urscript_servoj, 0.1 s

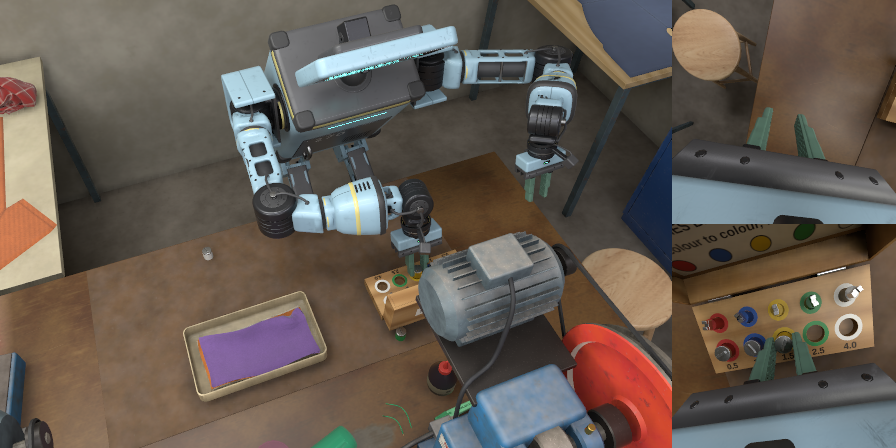R joints 126 12 -88 90 76 -89 78, 567 3 51, 25 0 -97, -1 -100 0, 23. L joints 130 71 -81 116 86 -90 45, 511 360 113, 26 0 -96, 0 -100 0, 32. Torso joints 262. Base. Camera 1249 -464 1239, -58 22 -78, 37 93 -1
servoj([2.2057, 0.2078, -1.5332, 1.5650, 1.3294, -1.5526, 1.3608]) # right
rq_move(201) # right
servoj([2.2742, 1.2328, -1.4157, 2.0199, 1.5058, -1.5754, 0.7857]) # left
rq_move(181) # left
set_torso([0.262])
set_base([0.000, 0.000, 0.0000])

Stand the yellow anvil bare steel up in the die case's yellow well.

servoj([2.2012, 0.2081, -1.5352, 1.5657, 1.3250, -1.5497, 1.3620]) # right
rq_move(254) # right
set_base([0.000, 0.000, -0.0001])
